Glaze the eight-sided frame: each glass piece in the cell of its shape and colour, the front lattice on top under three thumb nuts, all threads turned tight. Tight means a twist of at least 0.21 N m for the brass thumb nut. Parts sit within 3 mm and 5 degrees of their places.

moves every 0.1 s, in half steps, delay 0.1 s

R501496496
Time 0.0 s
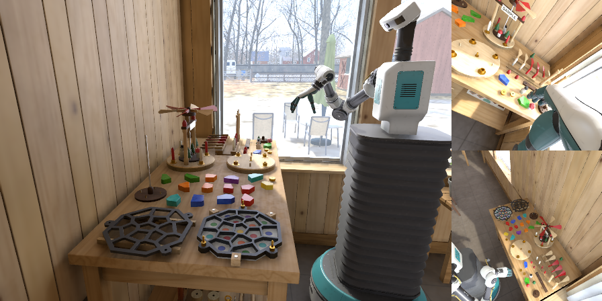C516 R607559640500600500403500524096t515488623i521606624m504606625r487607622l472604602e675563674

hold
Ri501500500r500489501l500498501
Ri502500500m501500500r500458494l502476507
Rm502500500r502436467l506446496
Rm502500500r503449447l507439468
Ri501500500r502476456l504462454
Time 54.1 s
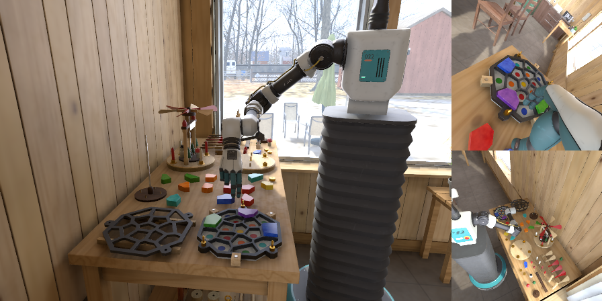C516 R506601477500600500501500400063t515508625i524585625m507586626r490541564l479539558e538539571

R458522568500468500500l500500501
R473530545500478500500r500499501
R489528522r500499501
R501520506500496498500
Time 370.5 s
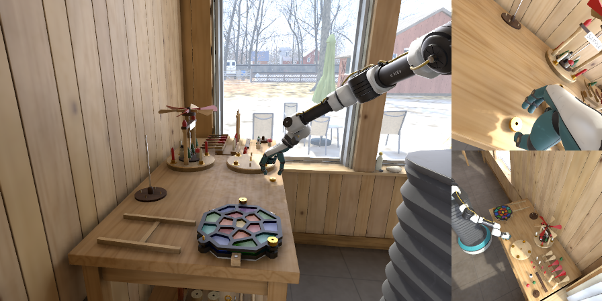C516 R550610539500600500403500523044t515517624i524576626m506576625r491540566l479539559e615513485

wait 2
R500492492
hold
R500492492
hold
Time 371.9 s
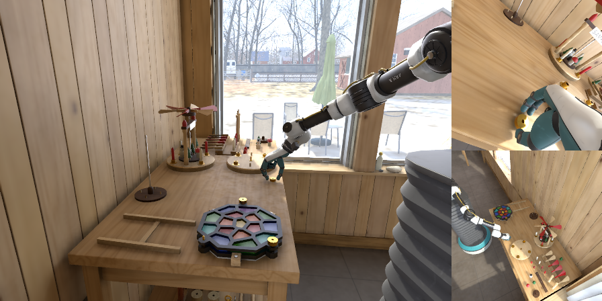C516 R550616538500600500403500523028t515524624i524566626m506568625r491540566l479539559e614522482

Rt500504500i500493499m500495500
Rt500501500i500498500m500495500
Rt500499500m500495500
Rm500495500
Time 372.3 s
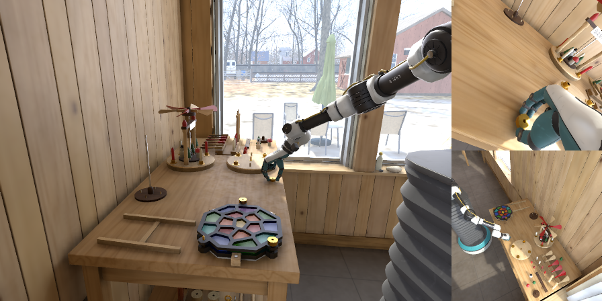C516 R550616538500600500403500523024t515524624i524563626m506563626r491540566l479539559e614522481

Rt500505499i499497499m500499499
Rt501511498i499495498m500499498r499500498l500501498
Rt500510498i499496499m500500499r500500497l500500497
R501486496t500508499m500498499
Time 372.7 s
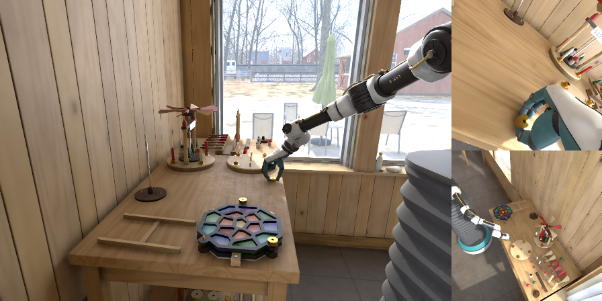C516 R550617538500600500403500523022t515526624i524562625m506563625r490540564l479540558e614522481

R499472494i499495499m500497499r500500497l500500498
R491452488502496500500t501508498r500500497l501501498
R477434474500488500500l501501498
R457430455500478500500t501509498m500496499r500500497l501501498
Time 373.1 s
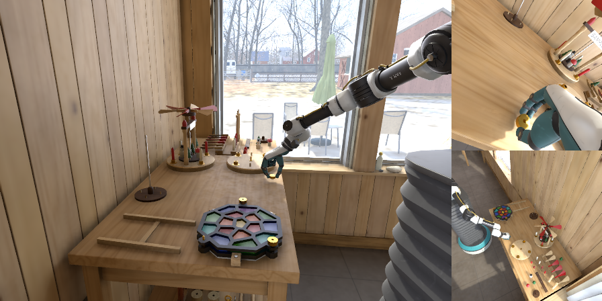C516 R549610537500600500402500520021t515526624i524562626m506563625r490540561l479540555e615513485

R436438438500466500500t501510498i499494498l500500498
R425452425500460500500t501511498i499493498m500495498r500501497l500500498
R421464423500458500500l500500498
R422472421500458500500
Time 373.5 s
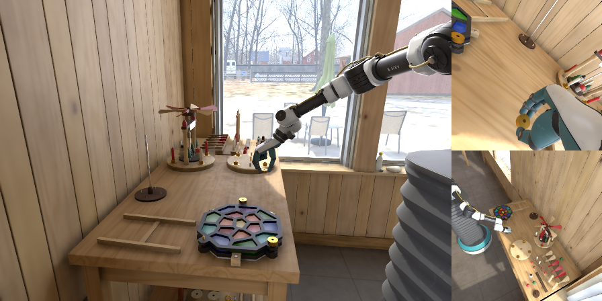C516 R538602527500600500400500500021t515526624i524562626m506562625r491540558l479540553e612506487

R424478419500458500500r499501499l500501499
R426482411500458500500
R429484406500458500500
R433486399500458500500r500501499l500501499
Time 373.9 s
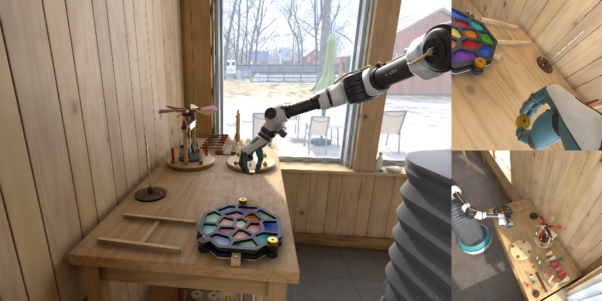C516 R521598509500600500405500470021t515526624i524562626m506562625r490541557l479541551e608518482

R436488393500458500500
R441492388500460500500
R446494385500462502500
R452496385500462502500
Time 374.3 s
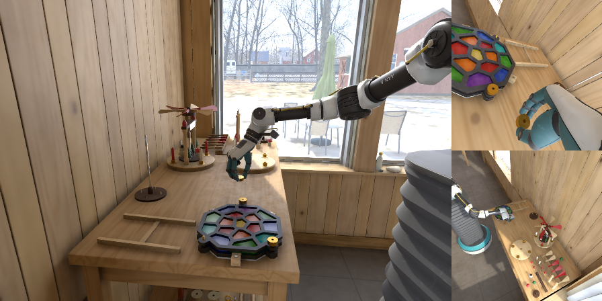C516 R510597489500600500416500446021t515526624i524562626m506562625r490542556l478542551e601530475

R457496384500464500500
R459498382500464500500
R459498382500466500500
R461500382500466500500
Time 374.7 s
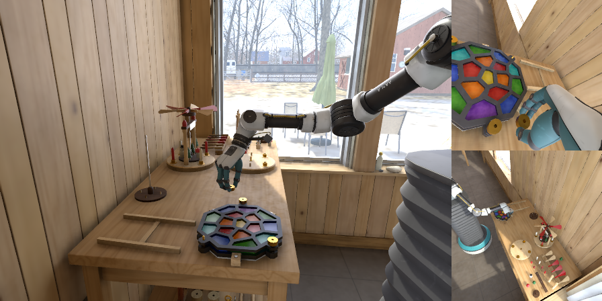C516 R502597470500600500429500429021t515526624i524562626m506562625r490542556l478542551e594537467

R461500382500466500500
R461500382500466500500
R461500382500466500500
R461500382500466500500
